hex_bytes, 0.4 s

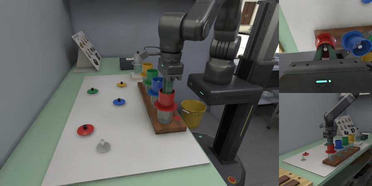R 101 258 494, 0 100 1, -17 -1 99, 20. Base. Camera 409, 0 46 89, 100 -1 0

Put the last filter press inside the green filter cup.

85E7DF693808808800D07800800800
